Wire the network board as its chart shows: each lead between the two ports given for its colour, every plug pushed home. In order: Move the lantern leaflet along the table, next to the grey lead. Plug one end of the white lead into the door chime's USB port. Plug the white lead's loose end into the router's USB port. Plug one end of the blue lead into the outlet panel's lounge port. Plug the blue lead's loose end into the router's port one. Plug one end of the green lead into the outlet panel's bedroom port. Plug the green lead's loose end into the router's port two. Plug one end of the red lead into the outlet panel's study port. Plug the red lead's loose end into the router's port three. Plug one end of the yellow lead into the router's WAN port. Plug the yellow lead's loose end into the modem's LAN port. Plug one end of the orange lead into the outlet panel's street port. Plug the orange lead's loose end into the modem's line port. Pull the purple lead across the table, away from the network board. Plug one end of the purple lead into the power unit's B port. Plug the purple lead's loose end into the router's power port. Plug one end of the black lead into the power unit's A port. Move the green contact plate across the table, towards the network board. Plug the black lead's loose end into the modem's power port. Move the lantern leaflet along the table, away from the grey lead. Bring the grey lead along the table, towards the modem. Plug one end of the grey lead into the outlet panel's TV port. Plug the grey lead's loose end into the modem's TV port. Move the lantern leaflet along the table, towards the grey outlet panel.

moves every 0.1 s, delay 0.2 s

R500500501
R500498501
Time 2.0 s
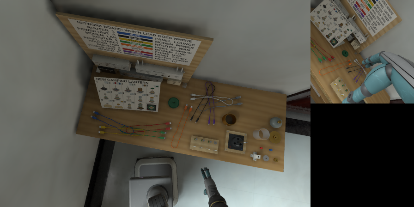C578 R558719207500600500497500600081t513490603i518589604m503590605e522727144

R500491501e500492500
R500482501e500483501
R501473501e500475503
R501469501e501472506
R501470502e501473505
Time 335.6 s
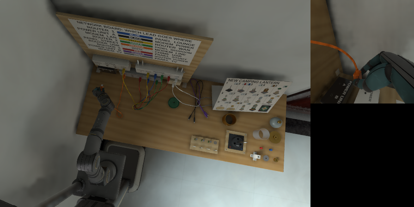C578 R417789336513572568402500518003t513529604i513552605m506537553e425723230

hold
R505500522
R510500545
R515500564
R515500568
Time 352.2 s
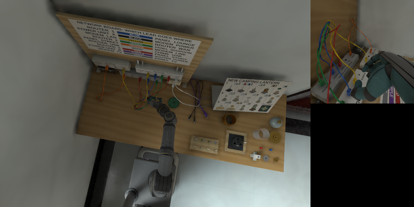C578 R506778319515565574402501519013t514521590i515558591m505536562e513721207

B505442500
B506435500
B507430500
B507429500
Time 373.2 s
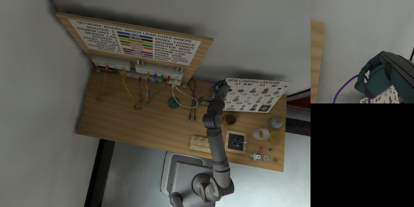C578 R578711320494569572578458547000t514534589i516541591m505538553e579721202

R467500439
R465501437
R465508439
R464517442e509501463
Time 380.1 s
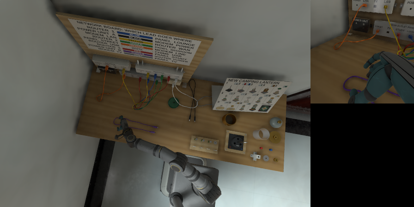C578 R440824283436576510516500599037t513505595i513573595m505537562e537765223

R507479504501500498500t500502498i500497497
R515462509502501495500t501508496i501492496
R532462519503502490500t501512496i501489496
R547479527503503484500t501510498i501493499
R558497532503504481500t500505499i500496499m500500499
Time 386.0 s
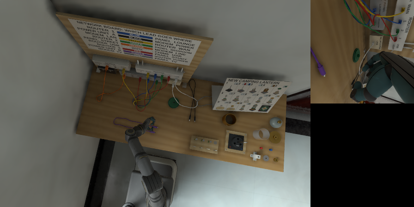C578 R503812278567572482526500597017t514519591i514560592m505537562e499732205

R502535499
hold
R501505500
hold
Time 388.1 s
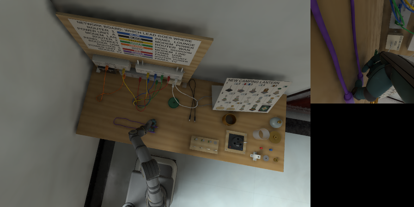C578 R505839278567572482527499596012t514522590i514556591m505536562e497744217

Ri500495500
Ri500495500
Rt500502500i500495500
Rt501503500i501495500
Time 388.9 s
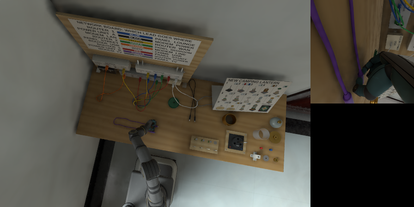C578 R506839278567572482527499596003t514527591i515549592m505536562e497744217

hold
Rt501509497i501491496m500500497
hold
R500502499m500500497
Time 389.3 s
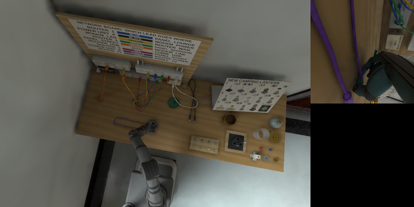C578 R506839278567572482527499596002t515528590i517548591m505537560e497744217

hold
Re492499498
Rm500500498e487498496
R494500501
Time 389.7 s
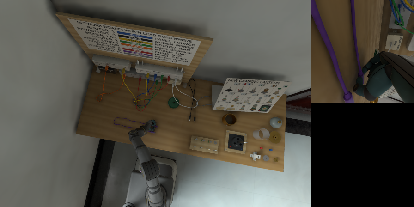C578 R506839278567572482527499596002t514528590i515548592m505537556e497744217

R483497505
R468489509t501508496m500501498
R457478512t501507497i502492496
R449469514t501504498i501495497
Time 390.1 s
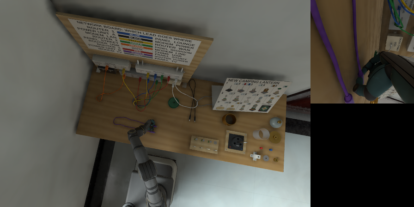C578 R503839279567572482527500596002t514528590i515548592m505537554e493744216

R446465515t501503498i501496498
R452459513
R466448509
R481438505
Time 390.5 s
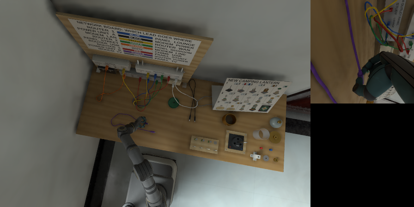C578 R488831283567572482527500596003t515528590i516548592m505538553e488746216

R493431502
R500431503500499500500e505477481
R506432507501497500500t500504499
R513440518503493500500
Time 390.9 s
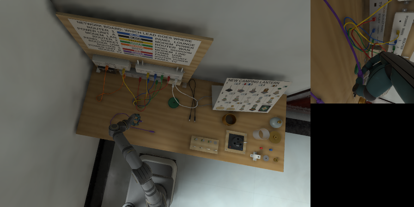C578 R479809285567572482526500596003t515527590i516548592m505538553e487742212

R523452531506488500500
R530467541508483500500
R534478546509479499500
R534485544508477498500t500505498i500495497
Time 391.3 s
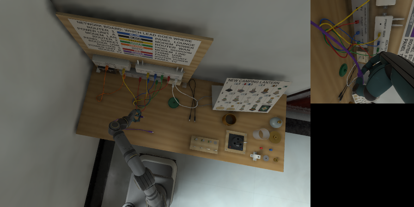C578 R483790292568573491518496598003t515527590i516548592m505538553e490736207

R533488541507476497500i501494497
R531490536506476497500t500507497i501493496
R529491531506476497500t501507497
R528492526505476496500t501508496i502492495
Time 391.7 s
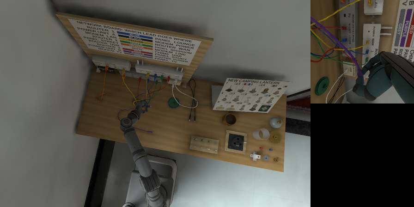C578 R494785307569571514493487599003t515528590i515548592m505538553e497733206

R526493521504476496500t501509496i502491495
R525494516502476495500t501510496i502490495
R523496512501476495500
R522498507500476495500
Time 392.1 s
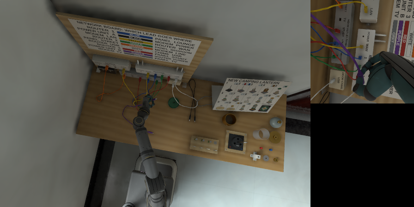C578 R503782317566566536466484593002t514528590i516548592m505538553e503731204

R520500502499476496500t501508497i500492495
R518502497498477496500t501507497
R516501494499478496500t502506497i501493496
R515503490498478496500t501505498i501495497
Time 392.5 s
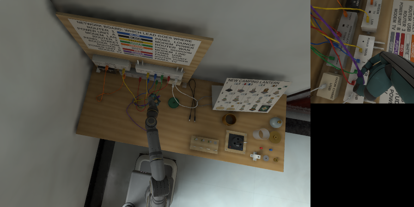C578 R509781319557563553441487580002t514528591i515547592m505538553e508729201

R515506485497478497500
R515509479494477497500
R514511474493477497500
R514510470493477498500i501494497
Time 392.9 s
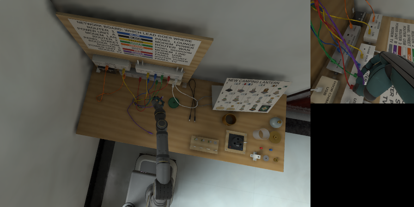C578 R514782316545561565422491562002t515528591i515547592m505538553e512727198

R513511465493477498500t501507497i502493496
R512511462492477499500t501508496
R512512458491477500500t501509496i502492495
R511511459491479501500i501491494
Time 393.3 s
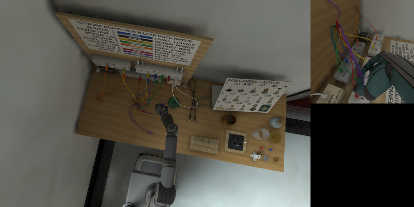C578 R517786306529566570408498540002t515528591i516547592m505538553e514725194

R507507471494486501500t501509496
hold
hold
Rt502506498i497494497
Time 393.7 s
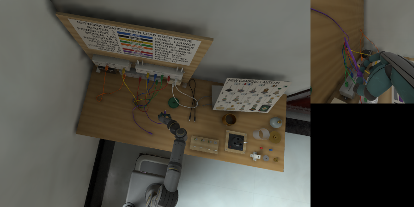C578 R520789294514571569402500520001t514528590i519547592m505538553e516724190

Rt502504499i497495498
Ri498495497
Ri500495497
hold
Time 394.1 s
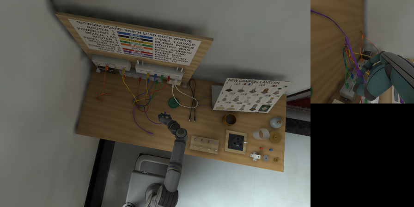C578 R520789294513572568402500519002t515528591i516547592m505538553e517724190

hold
hold
R500499500 B500501500
B501507500
B504516500
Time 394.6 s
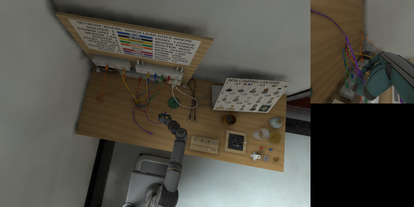C578 R520789294513572568402500519003t515528591i515547592m505538553e517724190

R498500501 B506527500
B509537501
B510546501
B512554501
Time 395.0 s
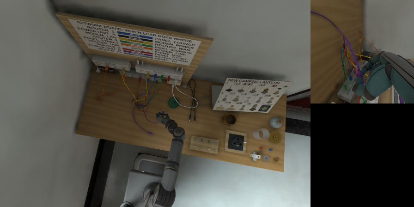C578 R516789295513572568402500519003t515528591i515547592m505538553e511724193

B514561500
B515566500
B516570501
B516572501
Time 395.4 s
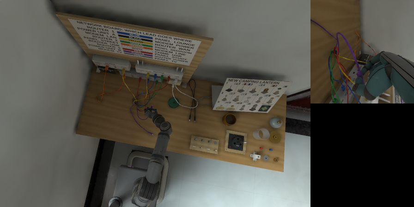C578 R498789303513572568402500519003t515527591i515547592m505538553e492724201

B517573501
B517572500
B516569501
B514565501
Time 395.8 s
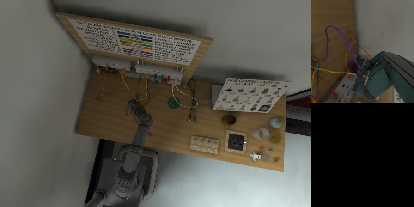C578 R468789316513572568402500519003t515527591i515547592m505538553e466724213

B513559501
B512552500
B510543500
B508533500
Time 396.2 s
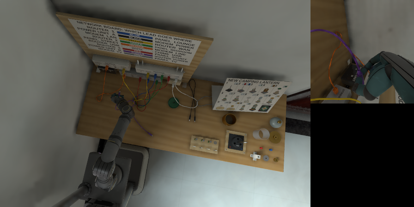C578 R443789327513572568402500519003t515527591i515547592m505538553e441724224

B505523500
B503512500
hold
hold
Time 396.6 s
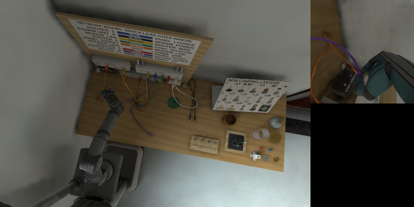C578 R430789333513572568402500519003t515528591i515547592m505538553e428724230

hold
hold
R502519511
R504539522
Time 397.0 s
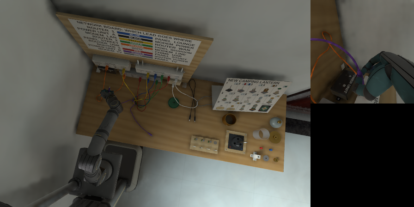C578 R429789334513572568402500519003t515527591i515547592m505538553e427724230

R505556531
R503560535t499506497i501494497
R496556537i501493496
R489552541t500508496
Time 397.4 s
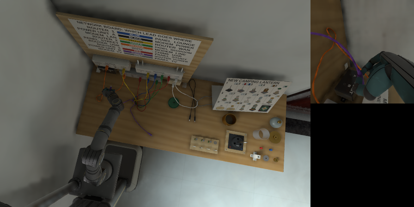C578 R430799339513572568402500518003t515528591i515547592m505538553e430729237

R480542547i502492495
R476533551t501509495i502491494
R480521550t501510495i502490494
R490512544
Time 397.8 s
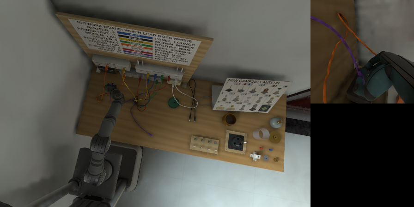C578 R428816352513572568402500518002t514528591i515547592m505538553e434742251

R498504529
hold
hold
Rt501508497i501492496
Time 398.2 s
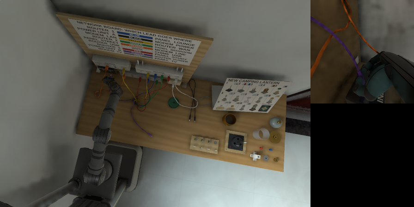C578 R423822367513572568402500518002t514528591i515547592m505538553e431756262

Rt501505498i501495497
hold
R500500500
hold
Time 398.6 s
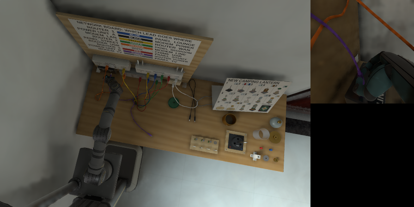C578 R423822368513572568402500519002t514528591i515547592m505538553e430757262

hold
R500500502
R499501503
R499502504
R498502504
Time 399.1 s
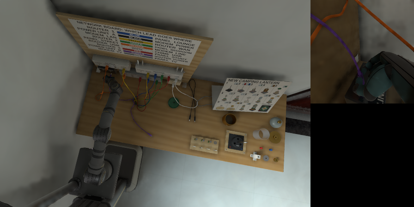C578 R423822369513572568402500519003t515528591i515548592m505538553e430757262

R499502503
hold
hold
hold
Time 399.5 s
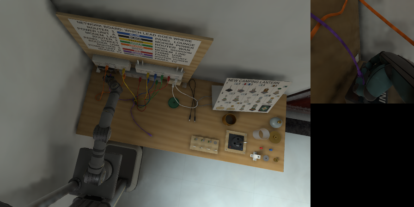C578 R422823370513572568402500519003t515528591i515548592m505538553e430759263

hold
hold
R501499499
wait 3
R501498502497500501500
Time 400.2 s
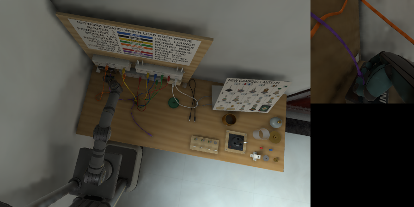C578 R422823370513572568402500519003t515528591i515548592m505538553e430759263

R501497504495500501500
R501498505
R501499504
R501498504
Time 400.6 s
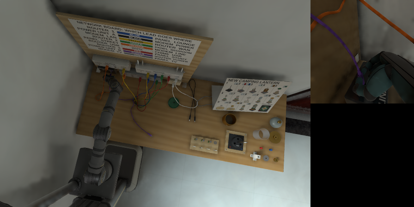C578 R422823371512574566402500519003t515528591i515548592m505538553e430760264

R501497504i501494497
R501497504t500507497i501493497
R502497504i501492496
Rt500509496
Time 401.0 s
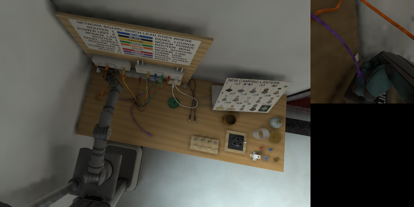C578 R422822372512575565402500519003t516527591i515547592m505538553e429763265

Rt499510496i502491495
Rt499511495i502490494
hold
R501499501
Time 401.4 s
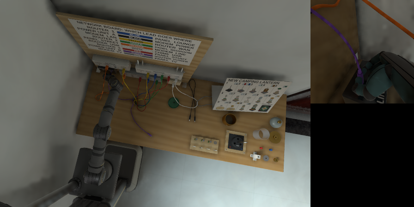C578 R423822372512575565402500518002t516528591i516547592m505538553e429764265

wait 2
Rt500516491i503485490
Rt501523485i505479483
R502499503t501524484i505478482
R502500504
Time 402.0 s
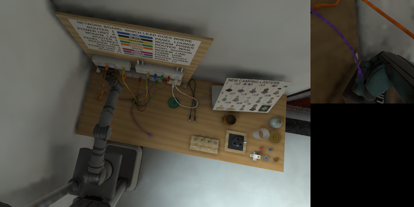C578 R423822372512575565402500519002t516528591i516547592m505538553e429764265

R503500506
R504500507
R504500508
R505500508
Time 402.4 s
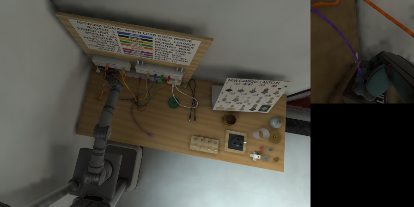C578 R423822373512575565402500518002t517528591i516548592m505538553e429765266

R505501508
R505501507
hold
R504501507
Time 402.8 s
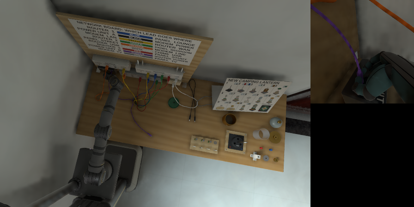C578 R423822374512575565402500518002t517528591i516547592m505538553e429768266

hold
hold
hold
R503500502t500519489i503483489
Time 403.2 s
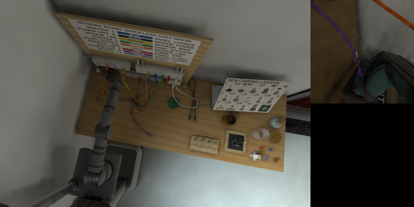C578 R423822374512575565402500518002t517528591i516547591m505538553e429770267

R502499500500500500500t500507497i501493497
R502499499t500499500i500500501
R502498498t500498500i500501500
R500495490t500498500i500502499
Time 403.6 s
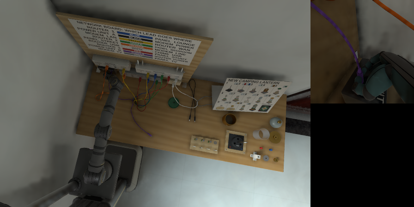C578 R423822374512575565402500518002t518528591i516548592m505538553e429768267

R498489478t500497500i500502499
R494479464t499495500i499506499m500500501
R492470453t497492501i498510500m500499505e497433466
R491464450t497494500m500500505
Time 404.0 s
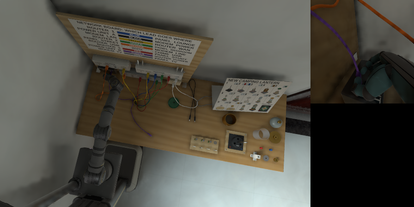C578 R423820370512575565402500518006t518525591i516550591m505538553e429762265

R491464452t498497500m500500505
R494474466m500500505
hold
hold
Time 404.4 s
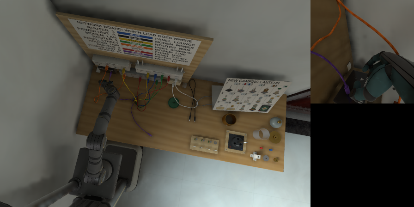C578 R420809355512575566402500518017t515519591i514559591m505537559e428741253

R500499499m500500501
Rm500500501
Rt499500499
hold
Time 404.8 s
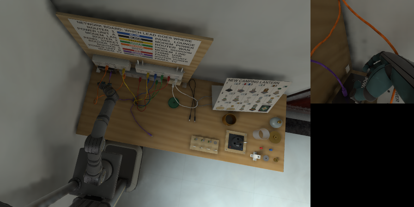C578 R419807352512575565402500518017t515519591i514560591m505537562e427737249

Rt499500500
hold
R500499493
R496499476
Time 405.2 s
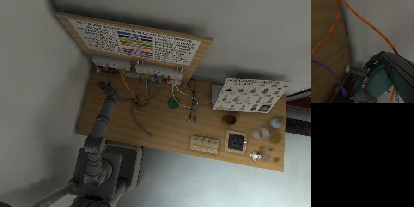C578 R419807352512575565402500518017t514519590i514560591m505537562e427737249

R493498458
R490497446
R490496442
R489495441
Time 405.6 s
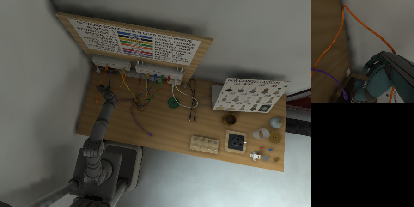C578 R418806344512575565402500518017t514519591i514560591m505537562e427733245

R490490444
R491479449
R493467458
R495457470
